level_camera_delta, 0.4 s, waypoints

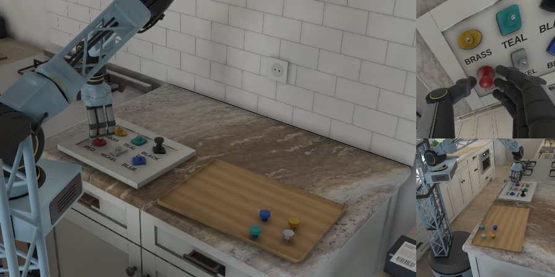R -350 928 1784, 0 100 0, 42 0 -91, 37, tips 0 -32 176, 30 29 178, 0 29 178, -30 28 177. Camera 1913, 1 47 88, 100 -2 0

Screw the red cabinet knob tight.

R500500499500498500498t500502500i500499500m500497500r500499501
